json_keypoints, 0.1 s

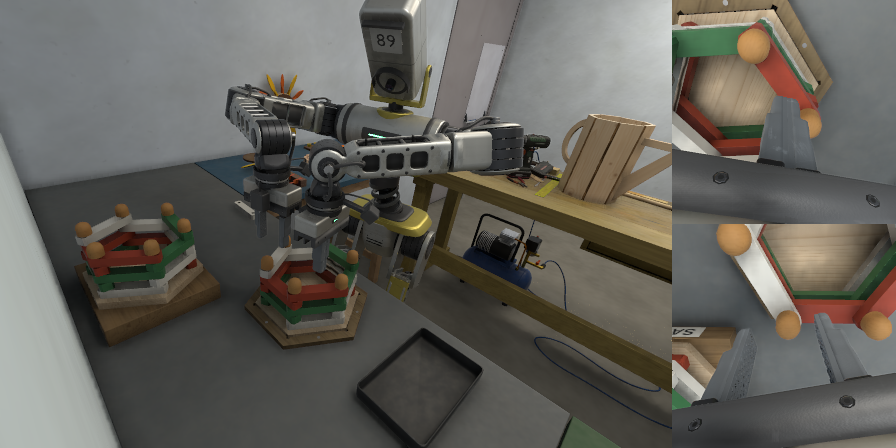R 502 -40 183, -1 0 -100, 0 100 0, 50. L 508 85 171, 0 0 -100, 100 0 0, 0. Base. Camera 956 367 553, -76 -43 -48, -53 84 9
{"right": {"points": [502.8, -40.0, 303.3, 501.9, -75.2, 183.4, 501.9, -5.0, 183.3]}, "left": {"points": [507.7, 85.0, 290.7, 518.0, 84.9, 170.8, 498.0, 84.9, 170.7]}, "base": [0.0, 0.0, 0.000]}

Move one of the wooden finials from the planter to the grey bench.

{"right": {"points": [518.0, -40.3, 292.0, 517.9, -75.2, 172.0, 518.0, -5.0, 172.0]}, "left": {"points": [507.8, 85.4, 291.3, 517.9, 85.2, 171.3, 497.9, 85.2, 171.3]}, "base": [-0.1, 0.0, 0.000]}
